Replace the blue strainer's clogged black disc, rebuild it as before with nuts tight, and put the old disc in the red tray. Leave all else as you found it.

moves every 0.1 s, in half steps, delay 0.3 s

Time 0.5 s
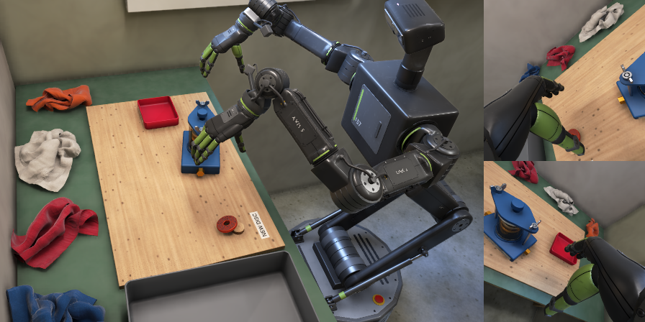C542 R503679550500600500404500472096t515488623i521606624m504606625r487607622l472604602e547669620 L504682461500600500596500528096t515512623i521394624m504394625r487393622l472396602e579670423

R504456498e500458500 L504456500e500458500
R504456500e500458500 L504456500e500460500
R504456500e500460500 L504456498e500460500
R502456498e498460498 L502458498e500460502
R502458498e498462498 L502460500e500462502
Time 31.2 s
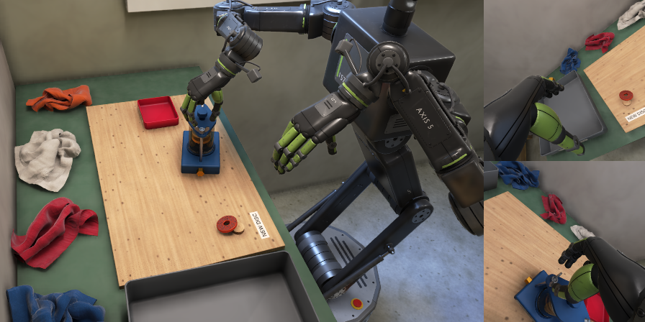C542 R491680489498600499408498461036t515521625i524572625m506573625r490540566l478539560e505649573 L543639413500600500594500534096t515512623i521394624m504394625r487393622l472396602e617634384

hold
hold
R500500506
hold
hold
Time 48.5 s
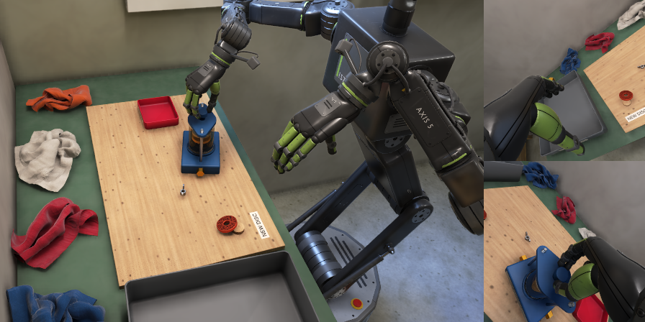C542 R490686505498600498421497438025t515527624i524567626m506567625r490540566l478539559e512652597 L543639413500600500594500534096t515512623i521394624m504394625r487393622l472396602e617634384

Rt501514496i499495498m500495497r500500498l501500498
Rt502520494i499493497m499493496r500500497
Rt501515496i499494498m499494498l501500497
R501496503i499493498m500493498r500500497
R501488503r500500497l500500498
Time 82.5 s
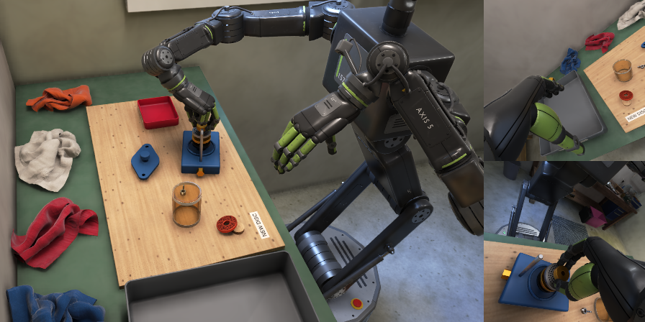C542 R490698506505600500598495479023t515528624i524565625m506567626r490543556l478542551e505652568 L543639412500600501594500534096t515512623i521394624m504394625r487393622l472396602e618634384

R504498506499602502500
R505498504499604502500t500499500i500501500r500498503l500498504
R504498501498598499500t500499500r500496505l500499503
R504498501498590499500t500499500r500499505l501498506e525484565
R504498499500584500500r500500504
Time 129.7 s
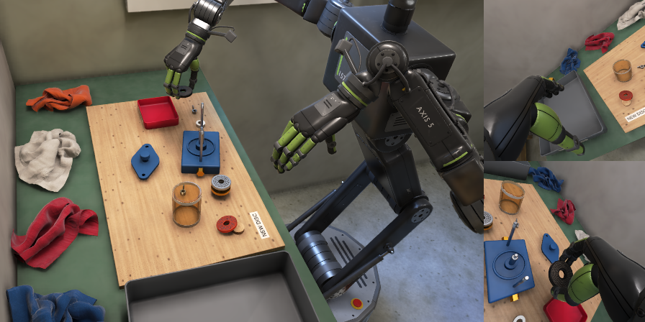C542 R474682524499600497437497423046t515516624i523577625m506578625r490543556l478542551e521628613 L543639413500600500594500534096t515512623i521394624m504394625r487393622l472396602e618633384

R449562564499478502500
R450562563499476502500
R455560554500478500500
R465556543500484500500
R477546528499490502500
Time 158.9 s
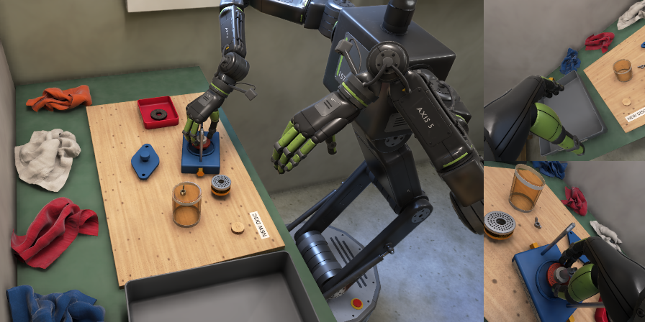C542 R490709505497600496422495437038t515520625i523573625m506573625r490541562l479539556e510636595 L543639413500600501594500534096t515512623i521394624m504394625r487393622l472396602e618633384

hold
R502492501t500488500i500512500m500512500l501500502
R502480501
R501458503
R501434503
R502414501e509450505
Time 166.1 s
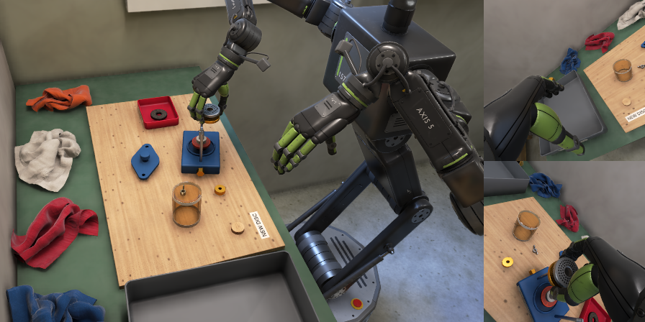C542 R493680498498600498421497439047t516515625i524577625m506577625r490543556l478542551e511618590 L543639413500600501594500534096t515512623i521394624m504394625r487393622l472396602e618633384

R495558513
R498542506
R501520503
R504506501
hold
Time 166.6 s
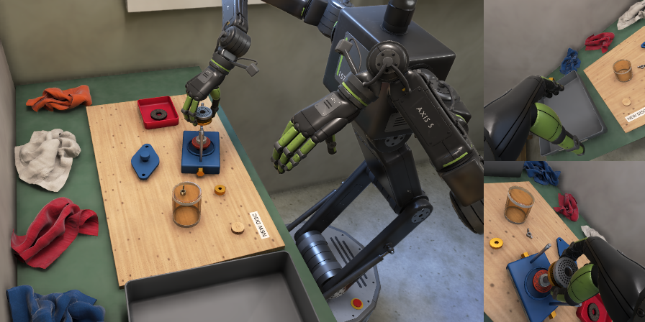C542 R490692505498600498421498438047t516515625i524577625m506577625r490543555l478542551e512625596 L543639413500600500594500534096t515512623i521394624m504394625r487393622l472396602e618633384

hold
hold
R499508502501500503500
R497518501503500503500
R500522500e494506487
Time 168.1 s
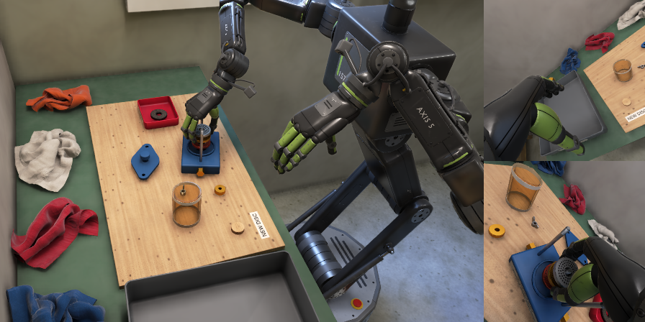C542 R490707505497600500421498438047t516515625i524576625m506577625r490543555l478542551e509634593 L543639413500600501594500534096t515512623i521394624m504394625r487393622l472396602e618633384

hold
Rt500514498i499493499m500493498
Rt500505500i500498500m500498500
Rt500499500i500501500m500501500
Rt500497500i500503500m500503500
Rt500496500i500505500m500505500
Rt500493500i500508500m500508500r500500503l500498503
Rt500496500i500506500m500506500r500499504l500499503
Rr500498507l500499504
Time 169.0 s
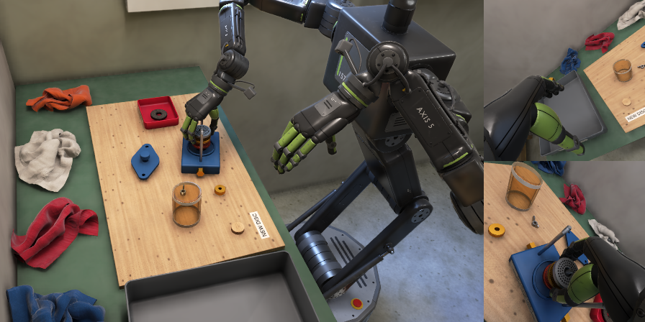C542 R490707505497600500421497438053t516512625i524580625m506580626r490543555l478542551e509634593 L543639413500600501594500534096t515512623i521394624m504394625r487393622l472396602e618633384

Rt499501500r500499503
Rr500500502l501498504
Rr500500502
Rl501499503
Rr500500502
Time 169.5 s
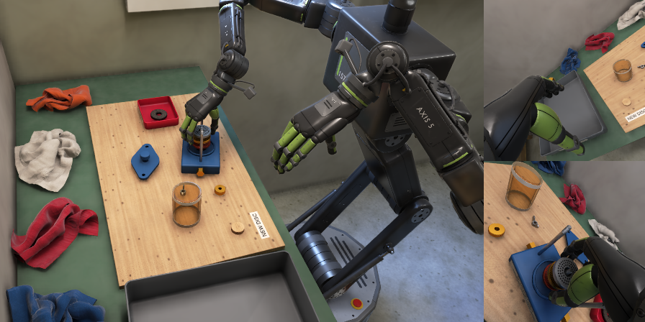C542 R490707505497600500421497438062t515508625i524585625m506585626r490541561l478540555e509634593 L543639413500600501594500534096t515512623i521394624m504394625r487393622l472396602e618633384

R502496501r500500502l500500502
R502486501r500500502
R501472503
R501448503r500499501
R501426503e509454505
R503410499
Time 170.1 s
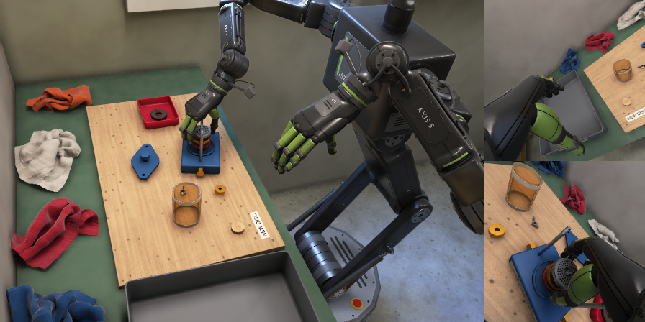C542 R490705505497600500421497438062t515508625i524585625m506585626r490541565l478539559e510632594 L543639413500600501594500534096t515512623i521394624m504394625r487393622l472396602e618633384

R505406493
R509424488
R511448481
R518474462e492478459
R526496446e484484439
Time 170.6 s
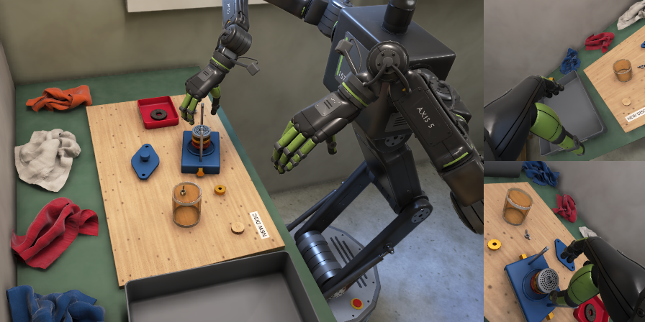C542 R490684504497600499421497439062t515508625i524585625m506586626r490540566l478539560e512621595 L543639413500600500594500534096t515512623i521394624m504394625r487393622l472396602e618633384

R528504440e483492436
R528506440e485496437
R525518448498500499500
R524530451
R527548448
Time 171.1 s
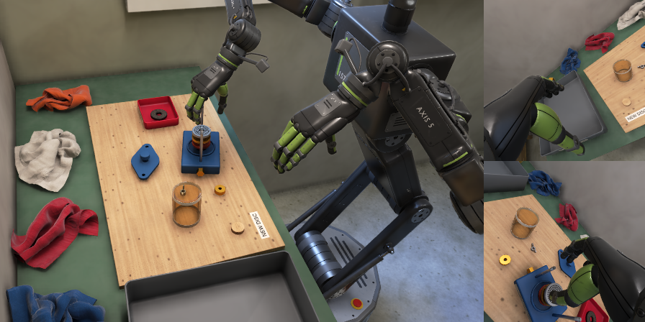C542 R496680491497600500421498438062t515508625i524585625m506586626r490540566l478539560e509617580 L543639413500600501594500534096t515512623i521394624m504394625r487393622l472396602e618633384

R529566443
R524582451498500499500e491548431
R517590464e494554447
R513588475e497560456
R512576483e498554470
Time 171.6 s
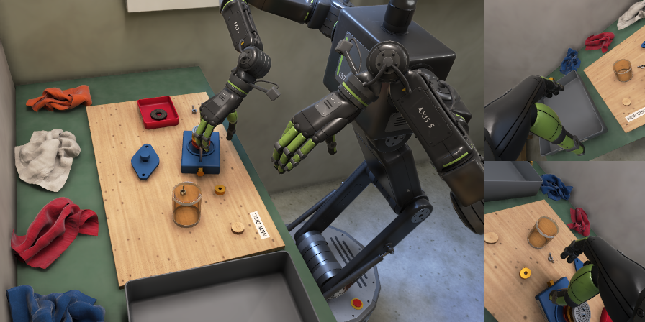C542 R503693475498600499421498438062t515508625i524585625m506586626r490540566l478539560e505626561 L543639413500600500594500534096t515512623i521394624m504394625r487393622l472396602e618633384

R508552490e499540478
R506530496e501524485 Le500500500
R503514499e500512494
Re501506498
hold
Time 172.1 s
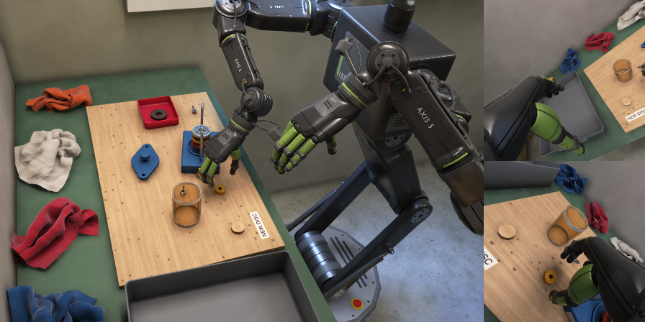C542 R505713469498600499421498438062t515508625i524585625m506586626r490540566l478539560e505637554 L543639413500600501594500534096t515512623i521394624m504394625r487393622l472396602e618632384

hold
R501506503t500505500i500494500m500494500
R503516503t500511500i500488500m500488500
R503526503t500501500i500497500m500496500
R501530503498498499500t501507499i500497500m500497499r500500499l501500499
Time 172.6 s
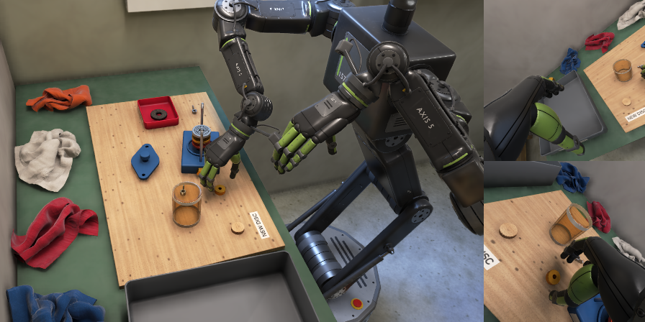C542 R506715469498600499421498438062t515508625i524585625m506586626r490540566l478539560e505638553 L543639413500600501594500534096t515512623i521394624m504394625r487393622l472396602e618633384

R501526503t500503500i500497500m500497500r500501500l501500500
R501514503
R503506503t500503500i500498500m500498500
Rt501515497i499493499m500493498r500500498l500500498
Rt500506499i500497500m500497499r500499500l500500499
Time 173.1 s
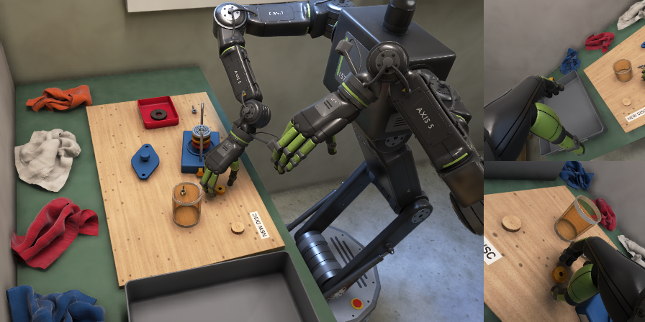C542 R506722469498600498422498438043t515518624i524576625m506576625r490540566l479539559e505644553 L543639413500600501594500534096t515512623i521394624m504394625r487393622l472396602e618633384

Rt500498500i500501500m500501500r500500501l500500501
Rt499499501i500497500m500497501
Ri500496500m500497501l500500501
Rm500496500
Rt500504500i500496500m500495500
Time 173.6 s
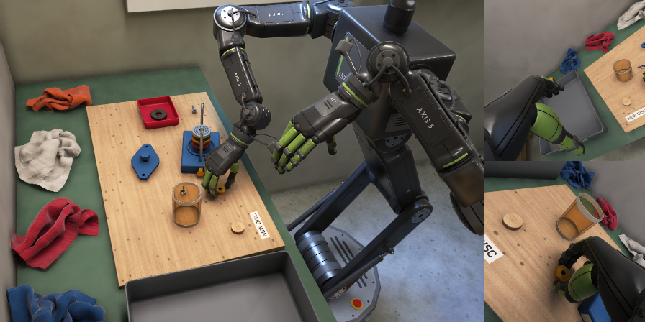C542 R506723469498600498422498438034t515523624i524572625m506572625r490540566l479539559e505644553 L543639413500600501594500534096t515512623i521394624m504394625r487393622l472396602e618633384

Ri500496500m501500500
Rt500500501i500496500m500501500
Rt500501500i500501500m500498500
Rt501506499i500499500m499495499r500500498l500500499
Rt501509498i500498499m500495499r500500497l501500497
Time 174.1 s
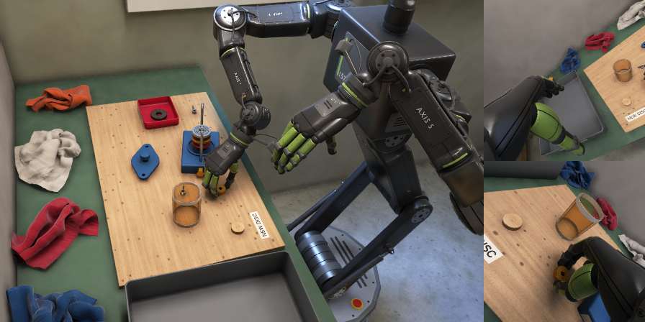C542 R506723469498600498422498438025t515527624i524566625m506568626r490541566l479539560e505644553 L543639413500600501594500534096t515512623i521394624m504394625r487393622l472396602e618633384

Rt501506498m500497499
Rt500506498m500496498r500500497l501500497
R501490503t500507498i499497499r500500497l500500497
R501476503t500508498e499478496
R499456504m500496499r500500497l500501498
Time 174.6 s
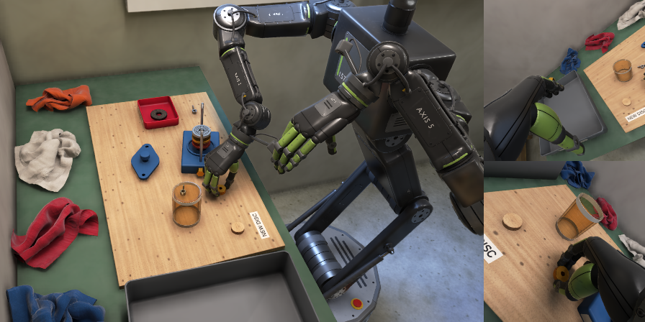C542 R506723469498600498422498438024t515528624i524566625m506567626r490540564l479539557e505644553 L543639413500600501594500534096t515512623i521394624m504394625r487393622l472396602e618633384

R499438508500498500500l501501498
R495418515500488500500t500509498i500496500m500495499r500501497l501501498
R492406523500476500500t500510498i500496499m500494498l500501498e500434547
R490402526500472500500i500495499r500501498e504430553
R490404528500474500500t501511498m500493498r499501498e509430557
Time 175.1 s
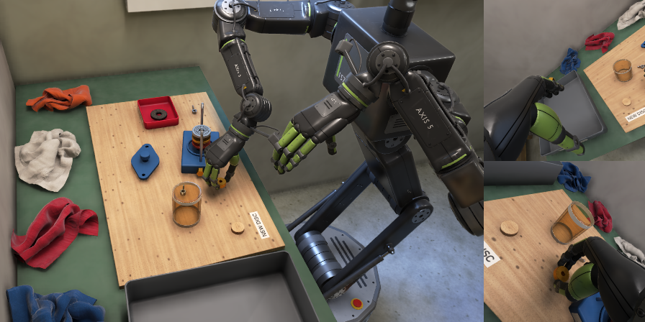C542 R506712470498600498423497436024t515528624i523566625m506567625r490540559l479540553e505635557 L543639412500600501594500534096t515512623i521394624m504394625r487393622l472396602e617634384

R490422528500472500500t501511497l500501499
R490440528500468500500
R488454532501466498500i499496499r500501499
R488462534501466498500
R487468536500466500500
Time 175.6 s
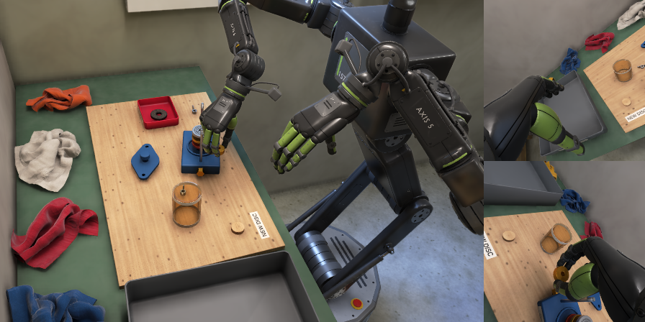C542 R503689476498600498442497419023t515528624i524565625m507567626r490542557l478541551e507619572 L543639413500600501594500534096t515512623i521394624m504394625r487393622l472396602e618633384

R484472537500464500500
R488480534500464500500
R488488532500466500500
R488492532500466500500
R488494532500464500500e501524522
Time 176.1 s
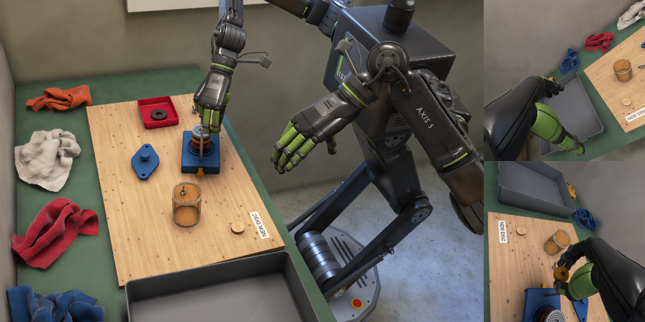C542 R499680484500600497468497405023t515528624i524565625m507567626r490543556l478542551e509618583 L543639413500600501594500534096t515512623i521394624m504394625r487393622l472396602e618633384

R488496532500464500500
R488498532500464500500
R488498532500464500500
R489498530498466499500
R490498528498466499500
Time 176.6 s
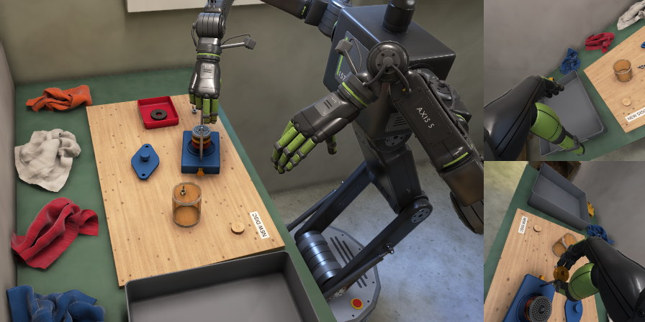C542 R495678493500600497504497400023t515528624i524565625m507567626r490543556l478542551e510626592 L543639413500600501594500534096t515512623i521394624m504394625r487393622l472396602e618633384

R490498526499466502500
R489500530499468502500
R488508532500470500500e498510495
R491528524500478500500
R497542514500490500500
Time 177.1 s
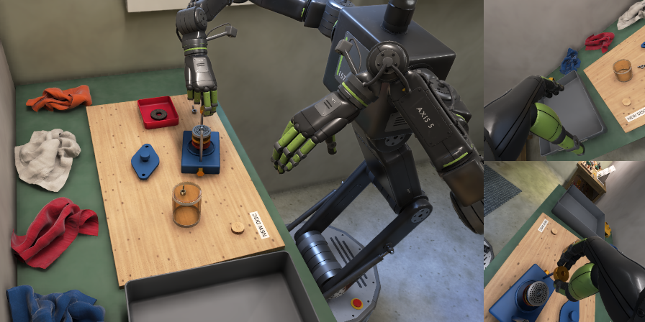C542 R492678500501600497533497406023t515528624i524565625m507567626r490543556l478542551e509631592 L543639413500600501594500534096t515512623i521394624m504394625r487393622l472396602e618633384

R500540506502496501500
R501528503
R502514501
hold
hold
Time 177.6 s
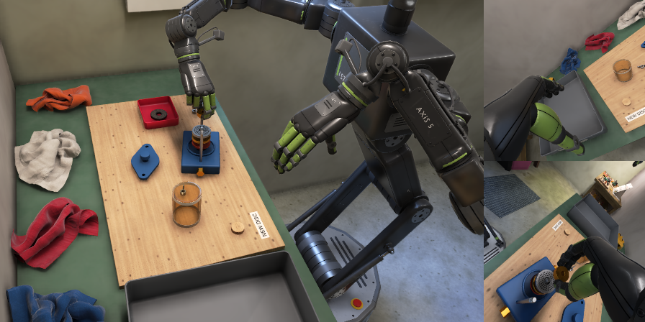C542 R490686505502600497548497412023t515528624i524565625m507567626r490543556l478542551e509636592 L543639413500600500594500534096t515512623i521394624m504394625r487393622l472396602e618633384

hold
R501504503497500501500
R501514503
R502526505496500501500
R502532505495502502500
R501526503
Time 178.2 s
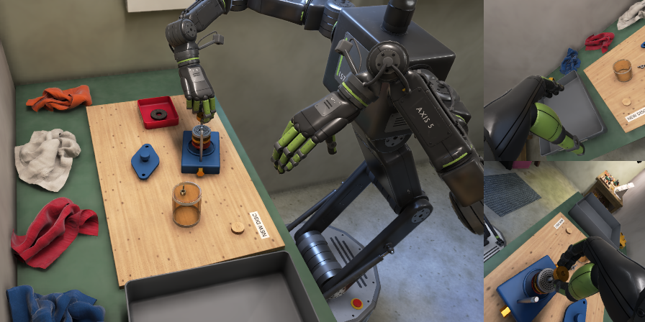C542 R490689505501600497548497412023t515528624i524565625m507567626r490543556l478542551e509637592 L543639413500600500594500534096t515512623i521394624m504394625r487393622l472396602e618633384

R501516503497500501500e499504497
R502510501
R502506501
hold
hold
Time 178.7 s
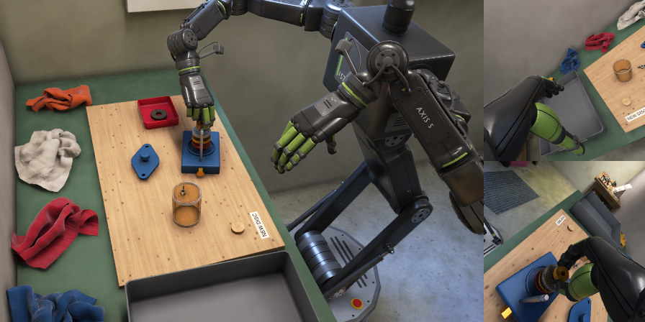C542 R490696506500600494548495412023t515528624i524565625m507567626r490543556l478542551e509641594 L543639413500600500594500534096t515512623i521394624m504394625r487393622l472396602e618633384

R502498501500520500500
R502498501500542500500
R504498501500558500500e516474533 Le498502499
R503500503500566500500e514456526
R501500503500568500500
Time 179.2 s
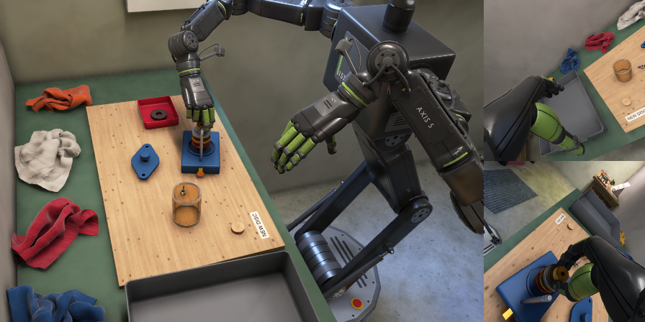C542 R490697506500600494542495409023t515528624i524565625m507566625r490543556l478542551e510641595 L543639413500600500594500534096t515512623i521394624m504394625r487393622l472396602e618633384

R501500503500562500500
R501500503500558500500e504472501
R503500503501556498500e500504500
R504500501501562498500e497540503
R502500501500572500500e492560493
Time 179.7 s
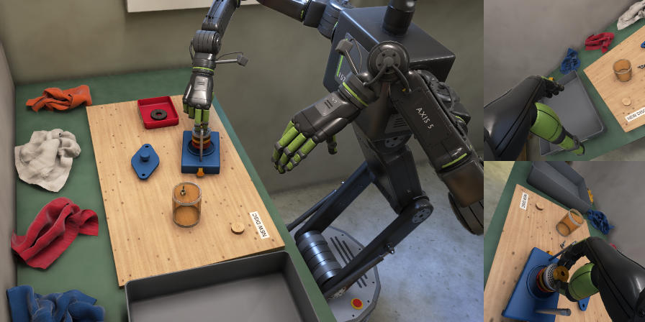C542 R490697505496600495481495402023t515528624i524565625m507567626r490543556l478542551e514629602 L543639413500600501594500534096t515512623i521394624m504394625r487393622l472396602e617634384

R501498503499578502500
R501498503499576502500
R501498503500570500500t503510498m499492497
R501498503500542500500
R501498503502516501500
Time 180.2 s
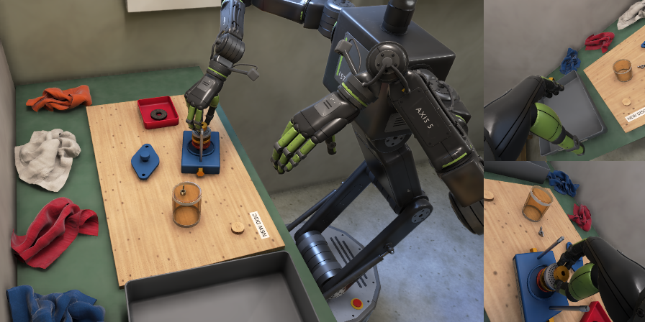C542 R490697505495600498426495432023t514529624i524566625m507567626r490543556l478542551e511639598 L543639413500600500594500534096t515512623i521394624m504394625r487393622l472396602e618634384

hold
hold
Rt500508498i499496499m500494498
Rt500503500i500499500m500498500
Rt500499500i500501500m500501500
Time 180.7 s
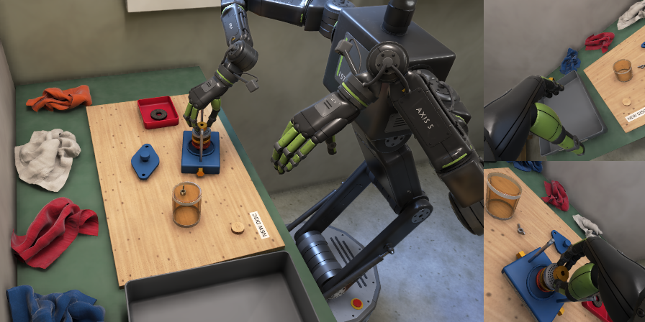C542 R490697505494600500411495454023t516528624i524566625m506567625r490543556l478542551e509640593 L543639413500600501594500534096t515512623i521394624m504394625r487393622l472396602e618633384

Rt500497500i500503500m500503500
Rt500497500i500503500m500503500
Rm500502500
Rt500498500r500499502l500499501
Ri500501500r500497503l500499503
Rr500498506l500499503
Rr500499504l501499506
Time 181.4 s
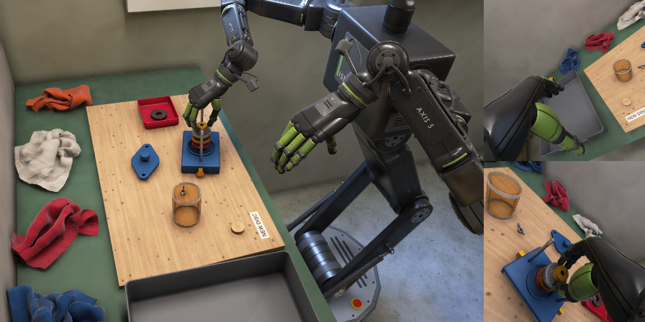C542 R490697506494600500411495454030t516525624i524569625m506571626r490542556l478542551e509640593 L543639413500600500594500534096t515512623i521394624m504394625r487393622l472396602e618633384

Rr500500503l501499505
Rm500500499r500500502
Rr500500502
Rr500500502l500500501
Rt499499500r500500502
